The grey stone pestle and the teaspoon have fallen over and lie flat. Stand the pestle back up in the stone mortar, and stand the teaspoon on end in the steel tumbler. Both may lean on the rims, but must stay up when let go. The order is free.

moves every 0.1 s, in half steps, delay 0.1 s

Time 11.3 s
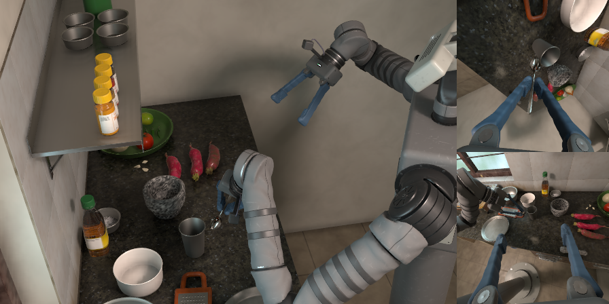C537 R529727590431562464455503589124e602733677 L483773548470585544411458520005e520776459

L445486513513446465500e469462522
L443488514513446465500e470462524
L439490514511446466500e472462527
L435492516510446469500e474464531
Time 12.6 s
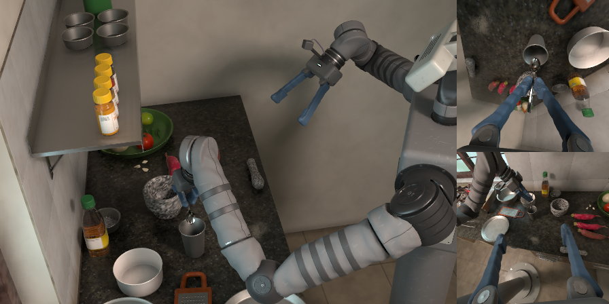C537 R529727590431562463455503589124e602733677 L459771553480590539412500453005e509762471

L504528495
L505546493
L506558490
L507572487e534552490
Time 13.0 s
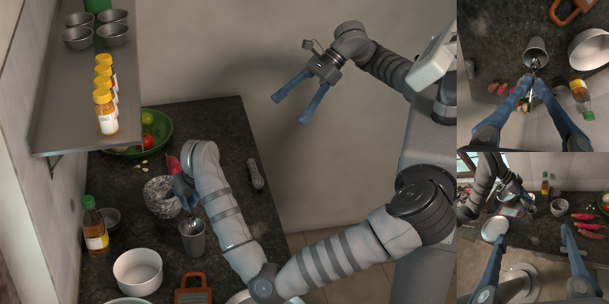C537 R529727590431562463455503589124e602733677 L459775553480590539412500453005e510764470

L507578487e539556492
L505580493
L502574499
L498564505
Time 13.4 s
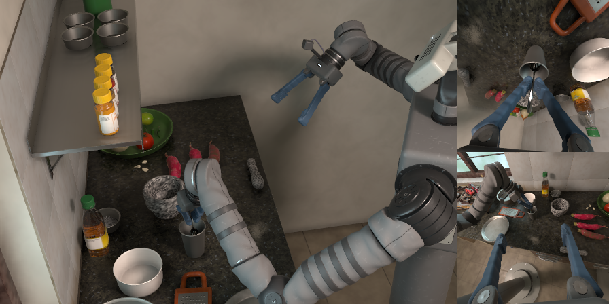C537 R529727590431562463455503589124e602733677 L460787551480590539412500453005e516773469

L495552512
L493538513
L494528510
L497516506
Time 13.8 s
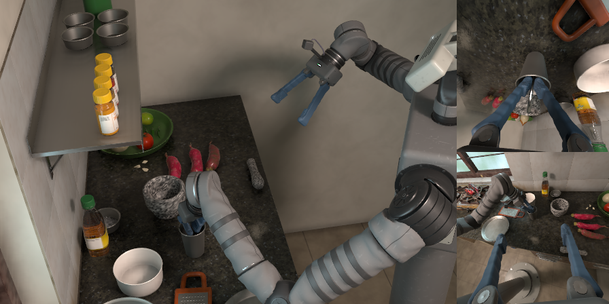C537 R529727590431562463455503589124e602733677 L460797552480590539412500453005e520778470

L499508503500500500510
L500504500500500500507
hold
hold
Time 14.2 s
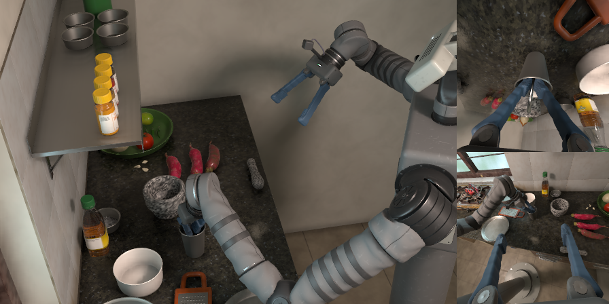C537 R529727590431562463455503589124e602733677 L459799553480590539412500453005e520778471

hold
hold
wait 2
R495520512502496499500 L504482491
R489542525505490497491 L509462483e491488489
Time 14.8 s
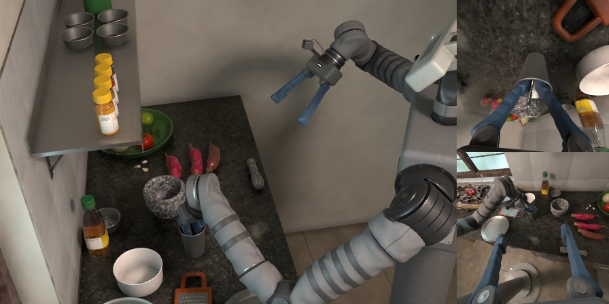C537 R529727590431562463455503589124e602733677 L459799553480590539412500453013e520779470

R481570543509480495500 L515434469
R477590557512470493476 L518418458500500500525
R473606566516462491500 L514412435503500501500
R472612569517456490485 L512420415506500503540e493468419
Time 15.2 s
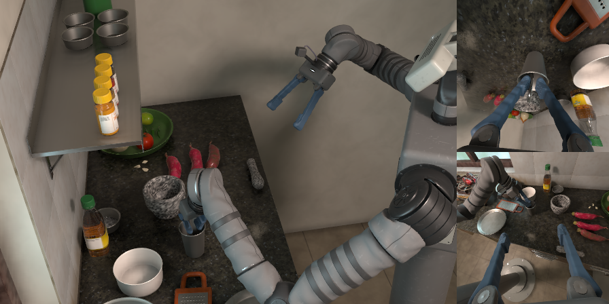C537 R526736596436566460447500585101e611738678 L461790548479590539412500453013e518775466

R472612569517450490500 L505434396512500505540e513482405
R473612566516446491485 L500448385513500507540e528492399
R474608568514444492500 L496456383513500507540e534494402
R475608565514444492486 L494462388512500505540e537494410
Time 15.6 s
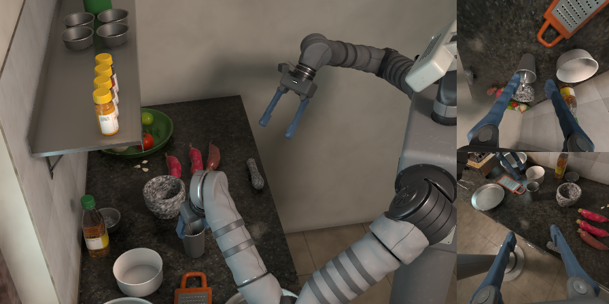C537 R521756608454573450425497566072e618742679 L463778532476587544412500452060e519771451

R476604567512442493500 L496470408509500504500e531492429
R474602568509440495500 L496476429e522490446
R471600574507440496500 L499486457503500501500
R470600577505442497500
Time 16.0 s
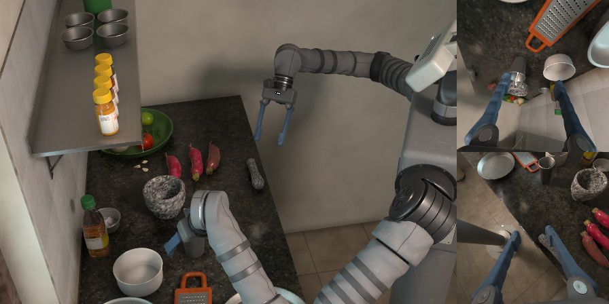C537 R517774619476578443407497536058e611744677 L462772516473583549412500452100e525771438

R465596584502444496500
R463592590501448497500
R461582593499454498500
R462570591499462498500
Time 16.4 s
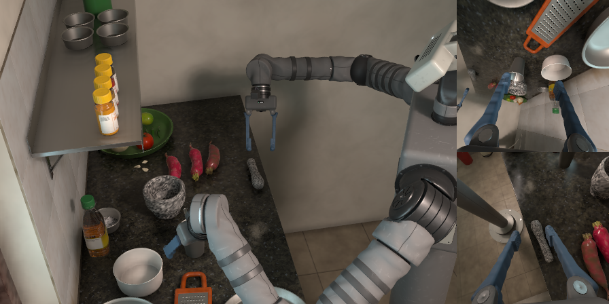C537 R511791634498578438400500503058e596743672 L462771513473583549412500452100e526770436

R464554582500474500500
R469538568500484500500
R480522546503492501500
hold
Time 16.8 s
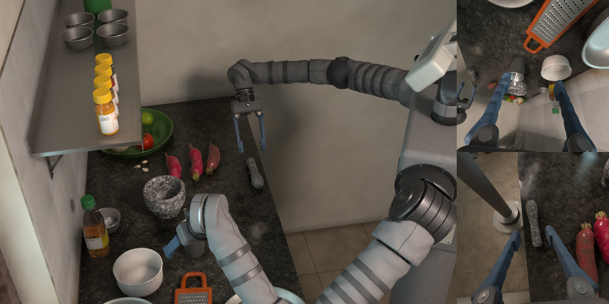C537 R505801648510577437401500485058e578740663 L462771513473583549412500452100e525770436

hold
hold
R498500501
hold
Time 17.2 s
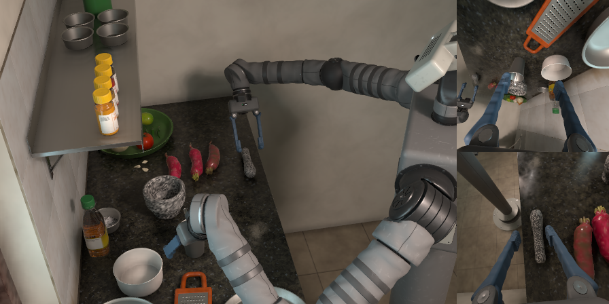C537 R504802651511577438401500483058e574739660 L462771513473583549412500452100e526770436

hold
R493506513507502501500
R490510526517504502500
R482520542528506505500
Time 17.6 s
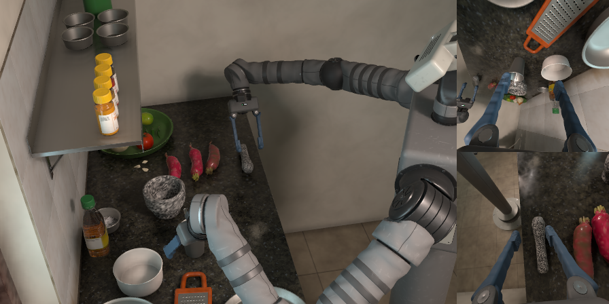C537 R504802651511578438401500483058e574739660 L462771513473583549412500452100e526770436

R479528553535508505500
R478542554533508506500
R481550548528506505500
R486554533
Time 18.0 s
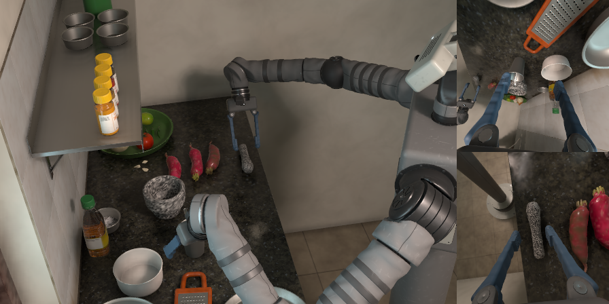C537 R501807659506588453401500488058e574738661 L462771513473583549412500452100e526770436

R493546520508502502500
R497532511
hold
hold
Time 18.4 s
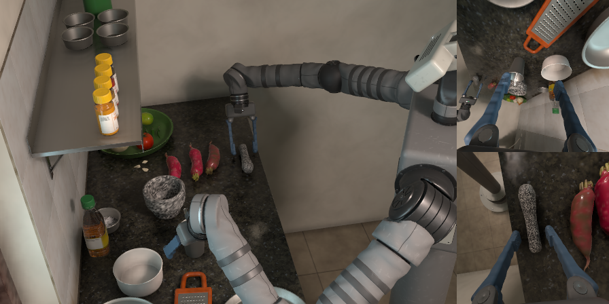C537 R499815663504591459401500489058e572740658 L462771513473583549412500452100e526770436

R500500500502500499460
R500500500502500499460
R500500500500500500460
hold
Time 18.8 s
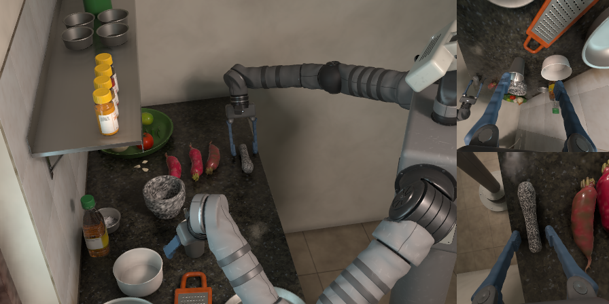C537 R499816664504591460401500489058e572741658 L462771513473583549412500452100e526770436

hold
hold
R500500500500500500460
R500500500500500500463
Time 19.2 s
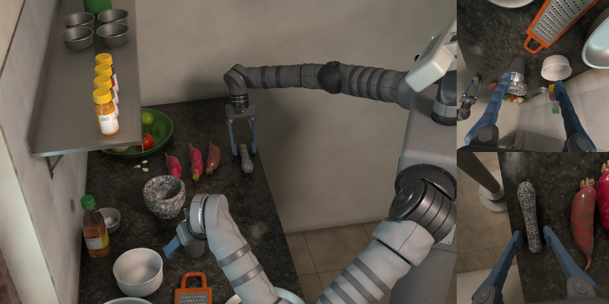C537 R499816664504591459401500489037e572741658 L462771513473583549412500452100e526770436

hold
hold
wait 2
R500484496
R501468493
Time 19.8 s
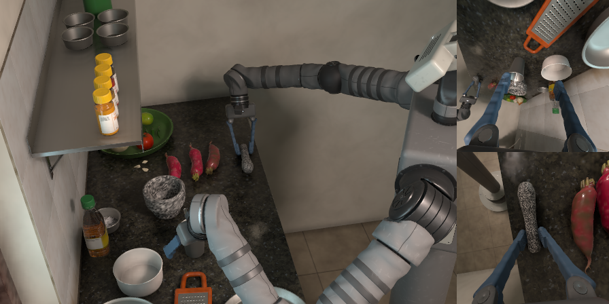C537 R499816664504591459401500489026e572741658 L462771513473583549412500452100e526770436

R503444485
R503428477
R504412463
R504402450e527470528
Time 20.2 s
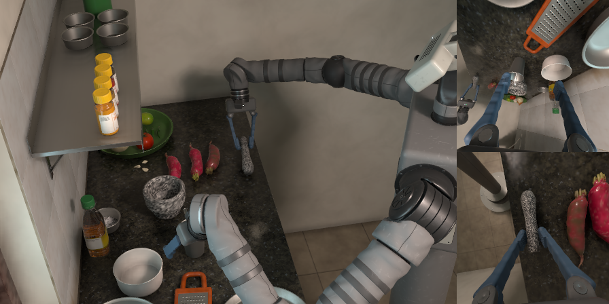C537 R499807661504592460401500489026e576738662 L462771513473583549412500452100e526770436

R501396437497504499500
R495396434497508499500
R482396439498516501500
R471400445498526504500
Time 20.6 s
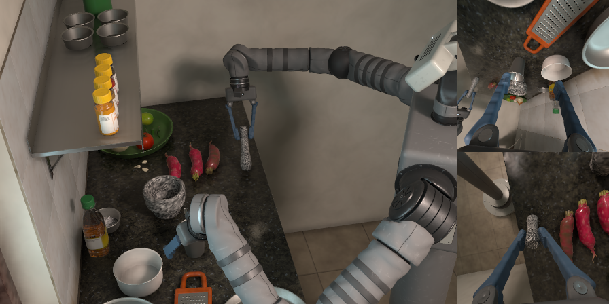C537 R499789651503592460400500492026e580732666 L462771513474583549412500452100e526770436

R459406452496534505500
R451418454494538506500
R443432452494540506500
R438448448494540506500
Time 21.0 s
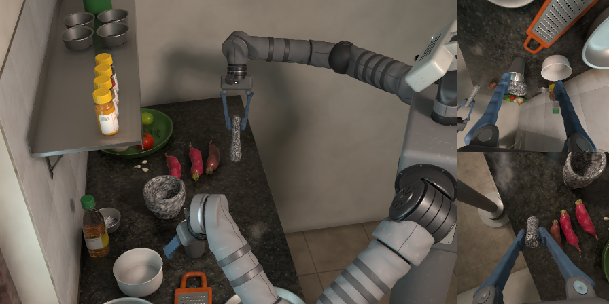C537 R492774642492591459401497512026e580728667 L462771513473583549412500452100e526770436

R435464445493542508500
R434474443491542508500
R434482443491542508500e476532477
R434486443488540507500
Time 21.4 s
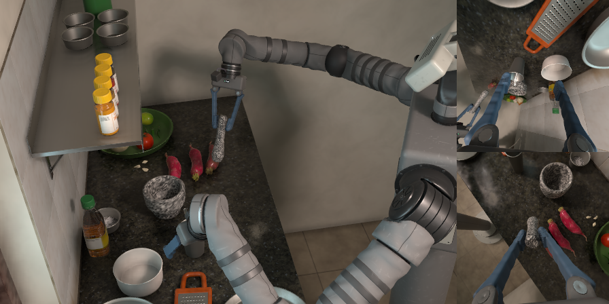C537 R481768633479589459407494536026e576729664 L462771513473583549412500452100e526770436

R431492443488540507500
R430494441486540508500
R429496439486540508500
R428498437486540508500
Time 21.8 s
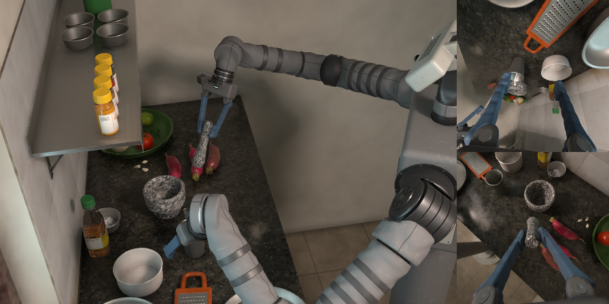C537 R469767623466585460419494558026e571735659 L462771513473583549412500452100e526770436

R426498438484538509500
R426500438483534507500
R430500441485528506500
R436500447490524506500
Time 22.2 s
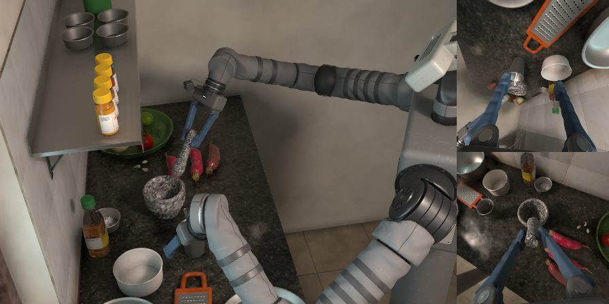C537 R456767613454580462433497575026e565740652 L462771513473583549412500452100e525770436

R448500456491518505500
R460500465493512504500
R477500479
hold
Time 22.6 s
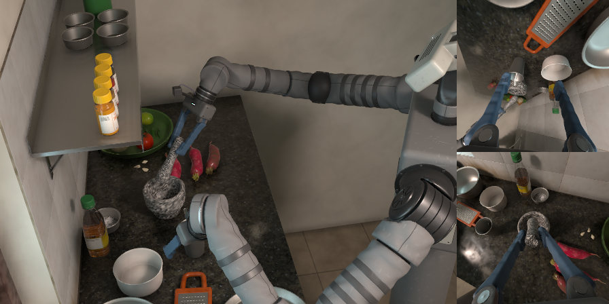C537 R447767605448577462441500581026e560741645 L462771513473583549412500452100e526770436

hold
hold
R501512502503500498500e498508492
R503526501506500494500e493506488
R503544501507500489500
